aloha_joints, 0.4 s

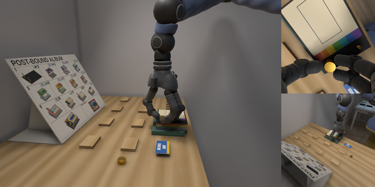R joints 121 45 -122 130 -69 11 8, 588 -229 47, 0 0 -100, -96 28 1, 20, tips 0 -22 159, 15 20 160, -15 21 160. Torso joints 594. Base. Camera 347 365 295, 46 -85 -23, -88 -48 -1
[2.111, 0.779, -2.133, 2.269, -1.204, 0.184, 0.135, 0.13, 0.000, -0.022, 0.159, 0.015, 0.020, 0.160, -0.015, 0.021, 0.160, 0.594, 0.000, 0.000, 0.000]

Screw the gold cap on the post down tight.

[2.127, 0.763, -2.157, 2.275, -1.187, 0.181, -0.620, 0.13, 0.000, -0.022, 0.159, 0.015, 0.021, 0.161, -0.015, 0.021, 0.161, 0.594, 0.000, 0.000, 0.000]
